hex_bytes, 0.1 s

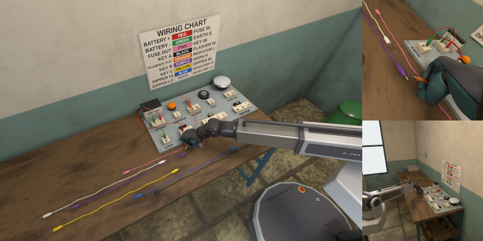R 10 840 529, -8 99 -11, -83 -1 56, 0, tips 18 37 104, 20 57 103, 7 32 75, -8 28 67, -17 31 58. Base. Camera 841, -2 76 65, 100 3 0

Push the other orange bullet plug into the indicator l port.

8098007CD800800800FFF8007D981B80282681B80080A7F0800800800800800800800800800
